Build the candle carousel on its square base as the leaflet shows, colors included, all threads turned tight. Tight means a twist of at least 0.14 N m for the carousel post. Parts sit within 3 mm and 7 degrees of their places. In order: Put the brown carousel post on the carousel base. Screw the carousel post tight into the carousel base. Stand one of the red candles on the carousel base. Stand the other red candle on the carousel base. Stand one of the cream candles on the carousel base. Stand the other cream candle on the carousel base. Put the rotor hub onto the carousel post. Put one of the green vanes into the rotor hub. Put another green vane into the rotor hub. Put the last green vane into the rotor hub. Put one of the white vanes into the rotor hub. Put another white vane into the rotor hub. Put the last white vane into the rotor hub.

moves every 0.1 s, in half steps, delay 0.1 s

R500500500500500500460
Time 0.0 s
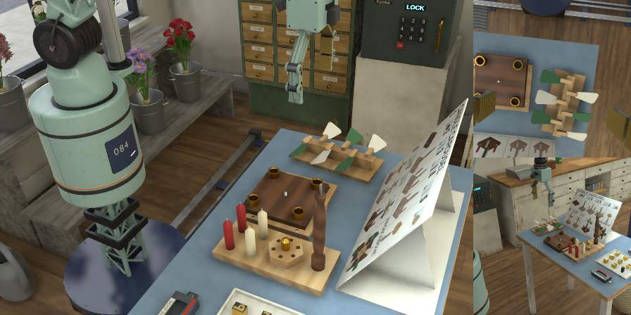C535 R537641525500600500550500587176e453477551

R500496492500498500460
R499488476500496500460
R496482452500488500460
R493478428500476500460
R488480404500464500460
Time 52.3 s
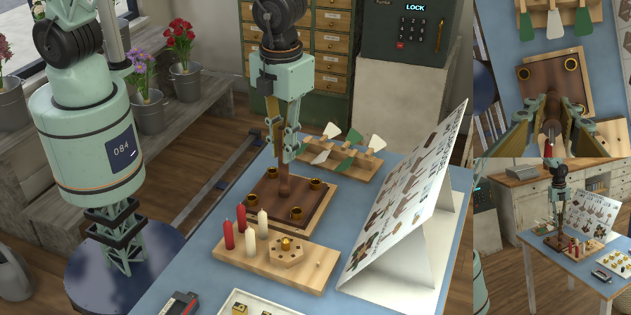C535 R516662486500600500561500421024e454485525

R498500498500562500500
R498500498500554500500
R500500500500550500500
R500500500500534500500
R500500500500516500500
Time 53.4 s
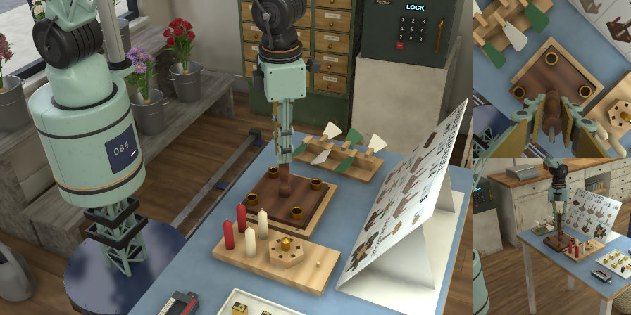C535 R516662486500600500511500401031e454485525

hold
R500488500
R500472500
R500448500
R500428500
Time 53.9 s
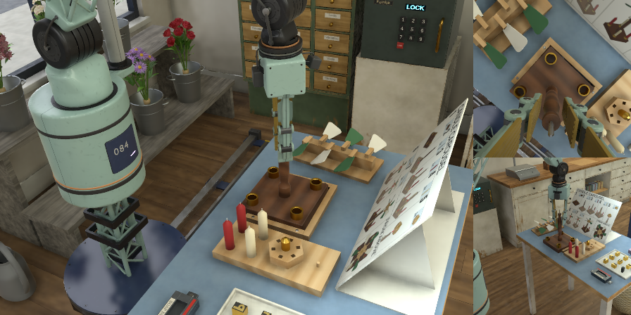C535 R516658486500600500510500401038e452483526

R500416500
R500412500
R500414500
R498416498500498502500
R483432481500490502500
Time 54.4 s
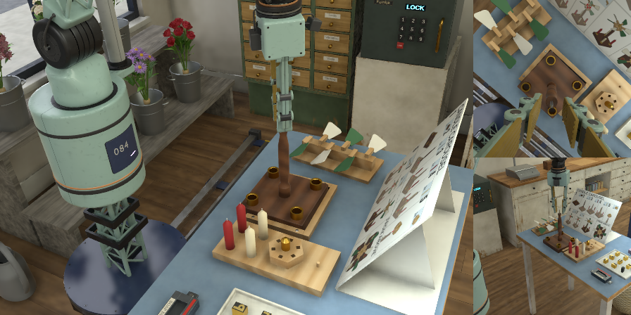C535 R516637486501600500510500401038e441475533

R462454456502478502497
R445492434502464502500
R435528423502454502500
R435560423500450502500
R437574425498448502500
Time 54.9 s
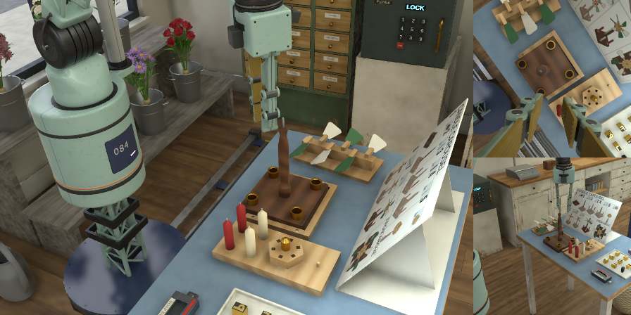C535 R504632473501600501538501407035e432472530

R441580430496448502500
R445586434496448502500
R447588436496448500500
R449588438496448500500
R456578444496458500500
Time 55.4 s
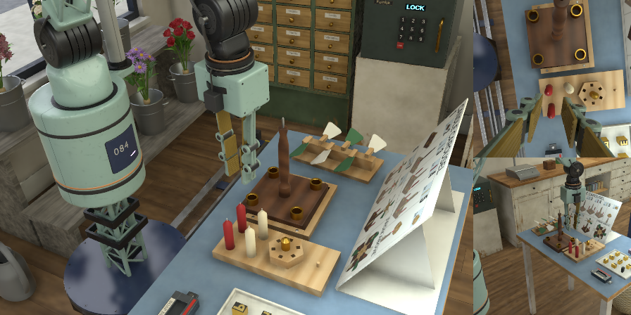C535 R489654455501600502575501434035e435480513

R464566454496470502500
R473548467496482502500
R483534481
R492520490496498500500
hold
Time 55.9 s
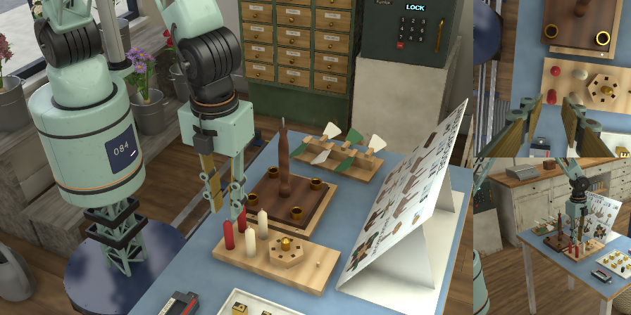C535 R482667446500600501587501451035e437487500

hold
R500500500
hold
R500510500
R500526500
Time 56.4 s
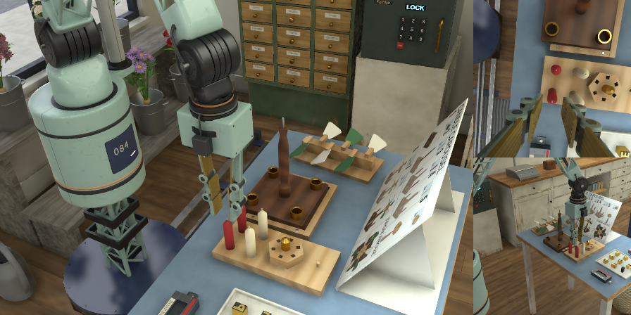C535 R482668446500600500587500451035e437488499

R500544498
R502556498
R502550500
R500538502500500500476
R498518500
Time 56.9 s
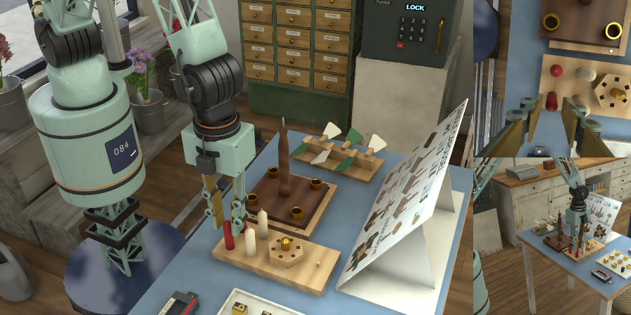C535 R482679446500600500587501451035e442494494

hold
hold
hold
hold
hold
R500488502
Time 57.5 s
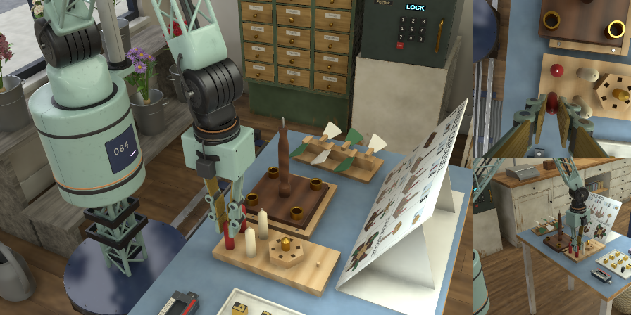C535 R482681446500600500587500451019e443495492

R502470502
R508444504
R518422509
R539408522
R560402535
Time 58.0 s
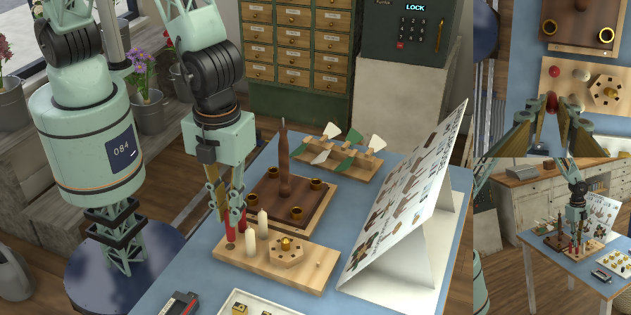C535 R484670447500600500587500451019e439489499

R582422551
R597450562
R607494561
R606532555
R594558542
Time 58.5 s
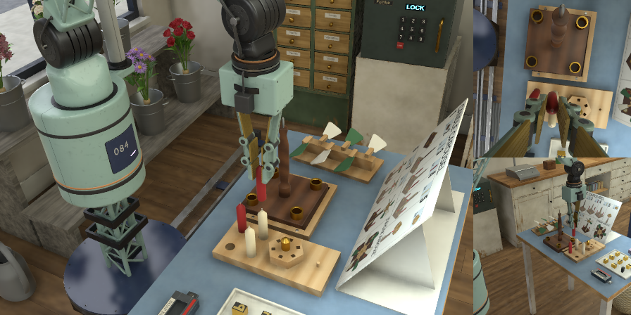C535 R504654459498600499587501451019e444484513

R575568529
R551558514
R528546507
R510526502
R502510500
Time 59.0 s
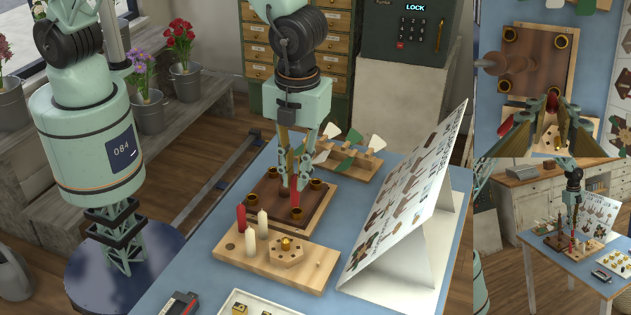C535 R521668466498600500587502451019e460494512

hold
hold
hold
R500504500
R502508500
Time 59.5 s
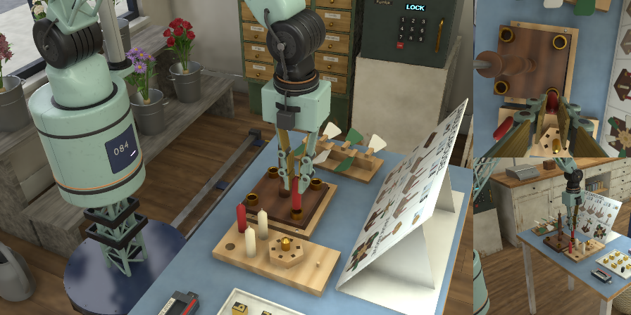C535 R521669466500600500587500451019e460495511

R502512500
R500512500
R500510500500500498500
R500510500
R500510500
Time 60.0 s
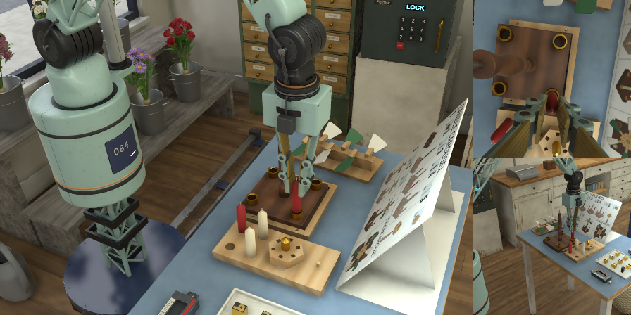C535 R522672466500600500587500451019e461496510

R500510500
R500510500
R500512500
R500512500
R500510500
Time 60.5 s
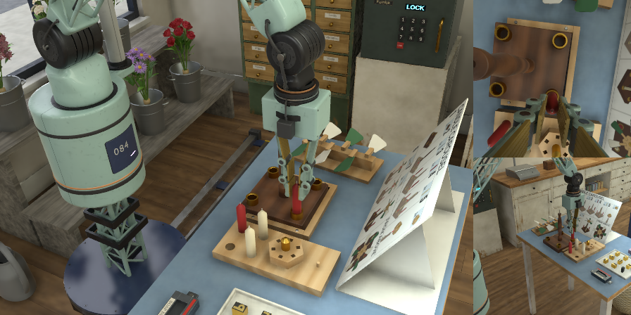C535 R522674466500600500587500451019e462497509

R500508500
hold
R500500500
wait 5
R500500500500500500514
hold
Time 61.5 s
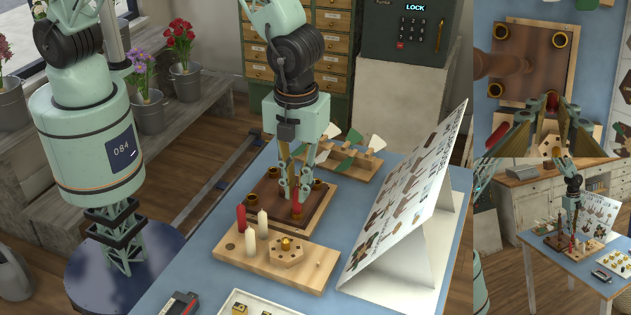C535 R522676466500600500587500451019e463498509

hold
hold
hold
R500488500
R500472500
R496448498
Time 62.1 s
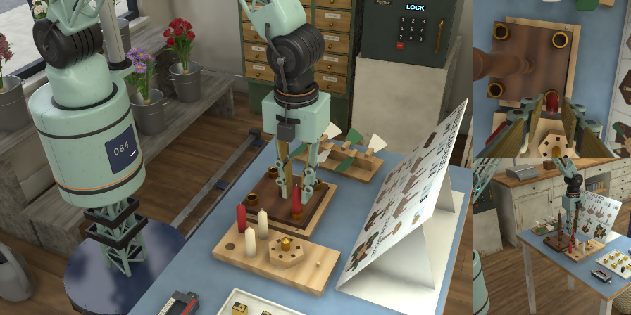C535 R522675466500600500587500451034e463498509

R492428498
R466426491
R431440485500500502503
R399470476
R385496475
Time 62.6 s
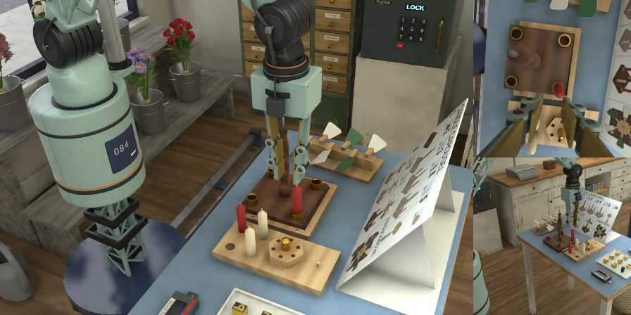C535 R515660464501600500587499451034e452488514

R393522477
R413538480
R443542486
R470538493
R490526498
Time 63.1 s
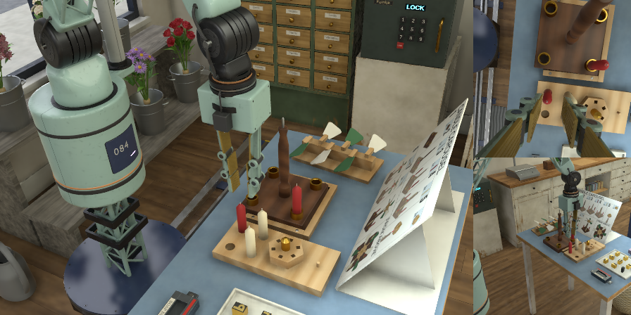C535 R491664459501600500587499451037e440485508

hold
hold
hold
R500502500
R498514500
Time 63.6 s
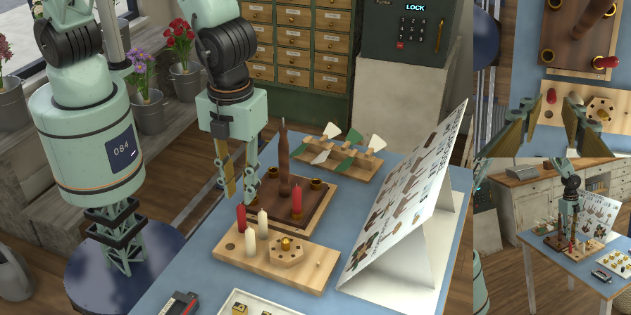C535 R489668459500600500587500451037e442486507

R498530502
R500548500
R500556502
R498548500
R498532502500500500474
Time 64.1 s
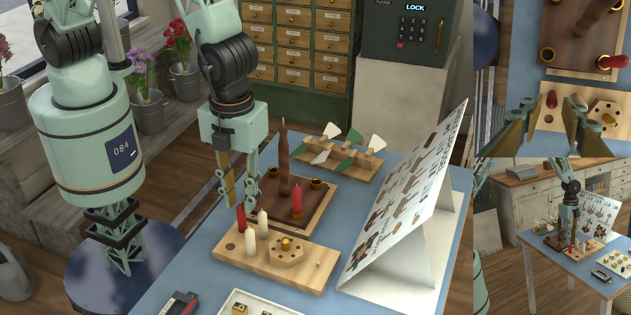C535 R489676459500600500587501451037e446491502

R498514500
hold
R500500500
hold
hold
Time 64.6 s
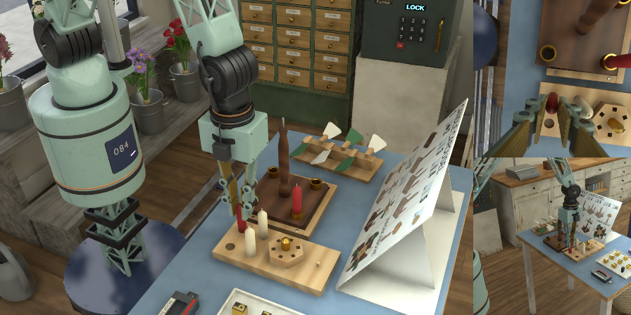C535 R489680459499600500587501451020e448493500

R500498500
R500484500
R500466504
R503446526
R508436552
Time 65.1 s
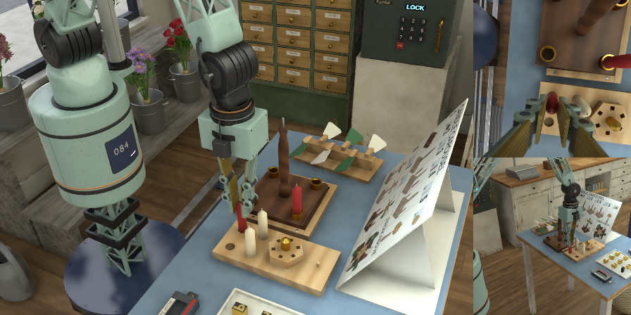C535 R489677459500600500587500451019e447491502

R516436583
R519442607
R525458619
R533472623
R549492618
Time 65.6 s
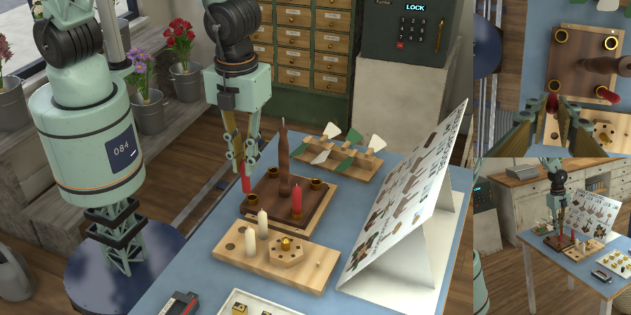C535 R493663481500600498587499451019e442479522

R563508607
R566524583
R561534559
R542536534
R523532515
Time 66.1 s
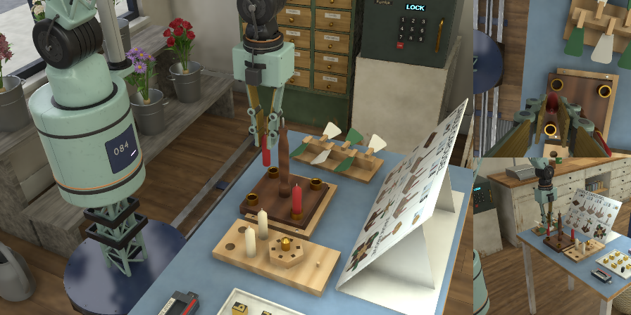C535 R507665505498600498587501451019e453481535

R508520504
hold
hold
hold
hold
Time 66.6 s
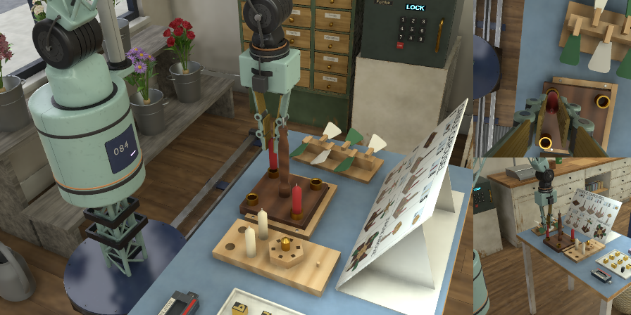C535 R510669507500600500587500451019e457483534

R500504498
R500508498502500502500
R500512498
R500512500
R500512500
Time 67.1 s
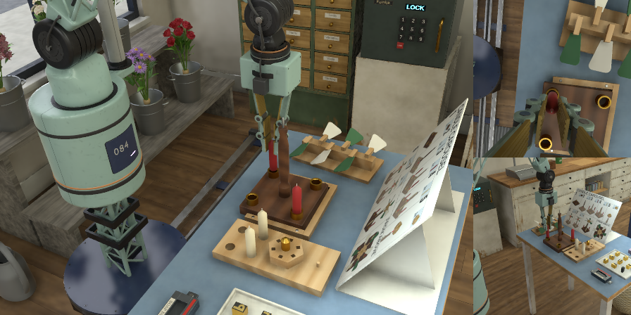C535 R510671507499600501587502451019e458484533

R500510500
R500510500
R500510500
R500512500
R500510500
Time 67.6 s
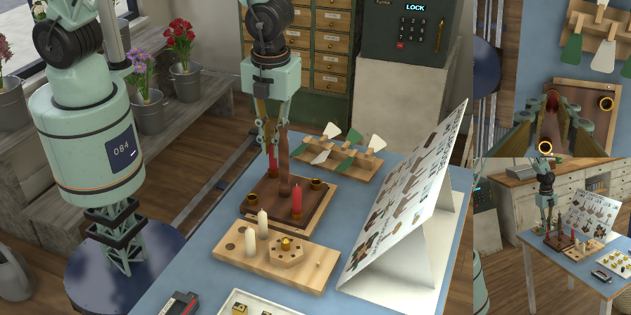C535 R510673507499600501587502451019e460486532

R500510500
R500510500
hold
hold
R500500500
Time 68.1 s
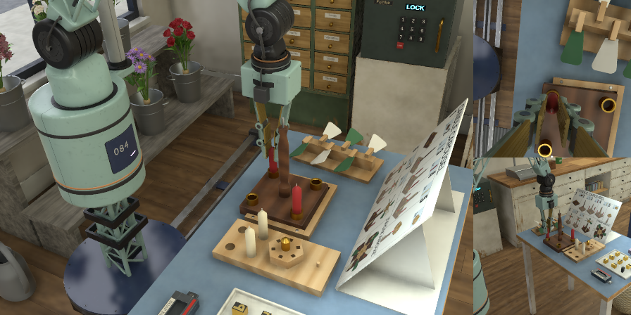C535 R510676507499600501587502451019e461487531

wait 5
R500500500500500500514
hold
hold
hold
hold
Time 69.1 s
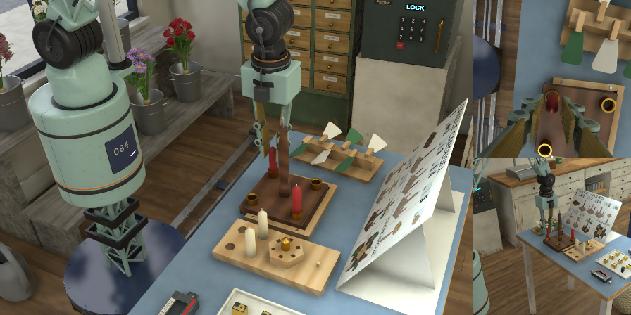C535 R510676507499600501587502451034e461487531

hold
R500492500
R500476500
R498452498
R496430496
R483424483
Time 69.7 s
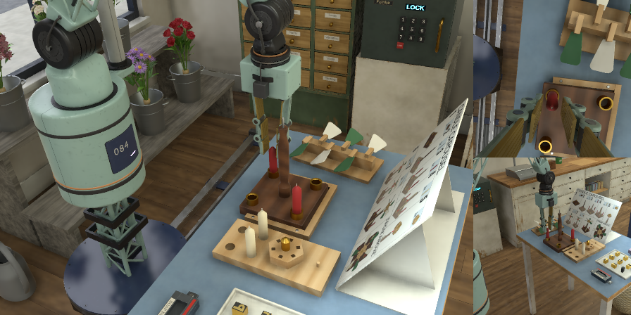C535 R510671507499600501587502451034e458484533

R460432458
R443448426500500500503
R440462402
R449474388
R465490377
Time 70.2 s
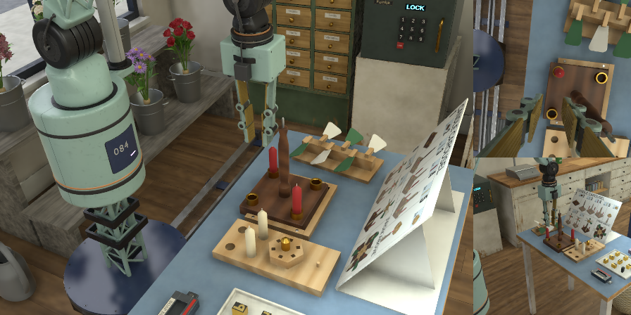C535 R500655494500600501587500451037e441476531

R475502373
R486516370
R493528372
R497540376494500500500
R499548388
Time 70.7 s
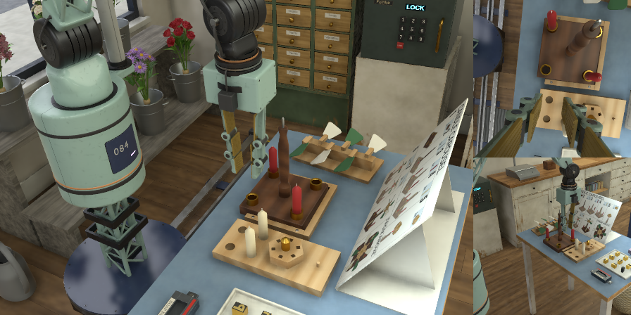C535 R494656462500600503587502451037e439482513

R500548406
R501544430
R500534452
R501524474
hold
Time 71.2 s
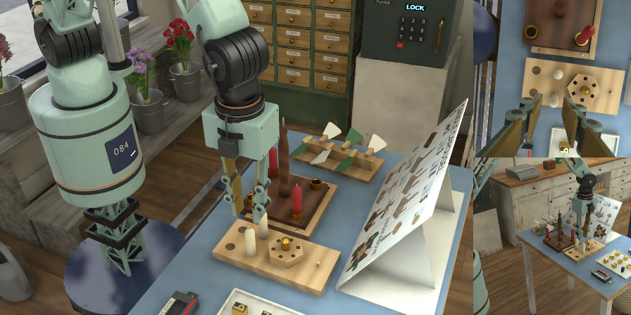C535 R494666440500600502587501451037e443492497

R500504498
hold
hold
R500514500
R500530500
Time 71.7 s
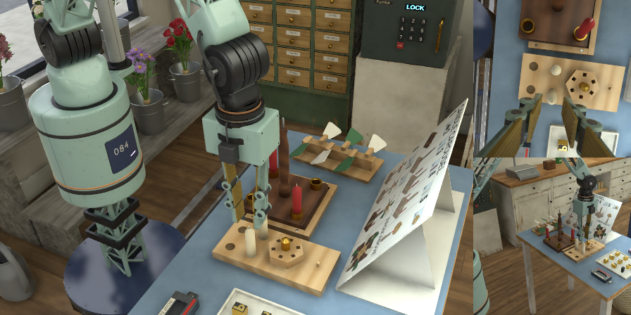C535 R494668439500600500587500451037e443493496

R500550500
R498558500
R500548500
R500532500498500500474
R500514500
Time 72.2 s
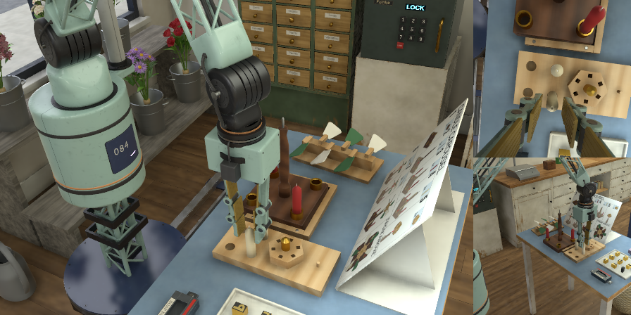C535 R494679439500600501587501451037e448499491

hold
hold
hold
hold
R500498500
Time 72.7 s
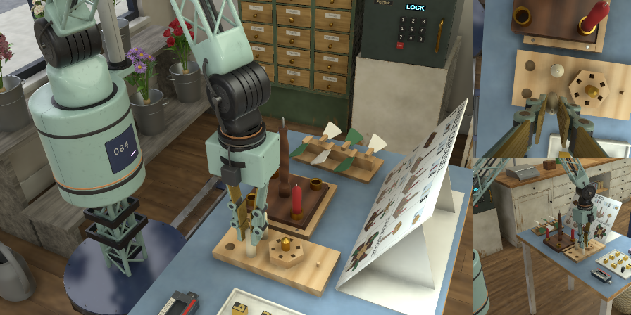C535 R494681439500600500587500451019e449500491

R500484500
R500466504
R499444526
R498434552
R502434584
